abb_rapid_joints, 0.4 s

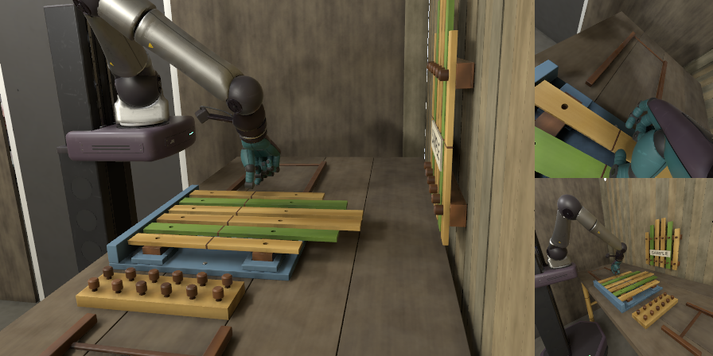R joints 72 55 52 102 -17 56 -107, 410 -153 54, -1 -11 -99, -1 99 -11, 21, tips 16 22 107, 17 72 108, 6 44 71, -10 41 62, -22 40 56. Torso joints 650. Base. Camera 730 -1173 362, -26 93 -26, 96 26 -5
MoveAbsJ [71.6,54.8,52.4,102.4,-17.1,56.0,-106.8], vmax, fine, tool0;
g_MoveTo 21.3;
Set_thumb [16.1,21.7,106.9];
Set_index [16.6,72.1,107.8];
Set_middle [6.2,43.7,71.0];
Set_ring [-10.0,40.9,62.1];
Set_little [-21.6,39.9,55.9];
Set_torso [649.6];
Set_base [0.0,0.0,0.0];

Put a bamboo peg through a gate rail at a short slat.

MoveAbsJ [73.6,50.4,55.7,102.3,-14.2,60.3,-106.3], vmax, fine, tool0;
g_MoveTo 20.9;
Set_thumb [16.2,21.4,106.8];
Set_index [16.2,72.3,107.8];
Set_middle [6.2,43.5,74.2];
Set_ring [-10.0,40.9,64.1];
Set_little [-21.3,38.8,59.6];
Set_base [-0.1,-0.1,0.0];
